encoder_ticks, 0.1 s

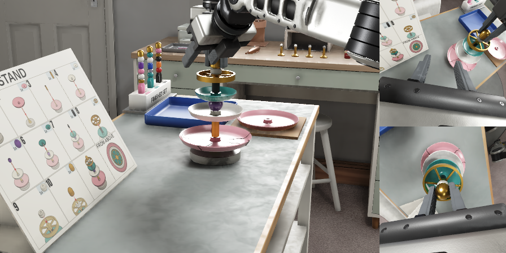R joints 121 9 -126 55 -48 86 140, 557 -106 229, 1 0 -100, -96 28 0, 26. L joints 111 46 -98 97 -77 45 3, 557 89 271, 50 -58 -64, -75 -66 0, 48. Torso joints 343. Base. Camera 352 1195 484, 19 -94 -30, -98 -20 0
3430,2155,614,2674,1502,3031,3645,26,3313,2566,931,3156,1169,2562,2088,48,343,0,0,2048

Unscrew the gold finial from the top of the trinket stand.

3414,2171,660,2681,1459,3046,3368,22,3313,2567,931,3158,1168,2562,2089,48,343,0,0,2048
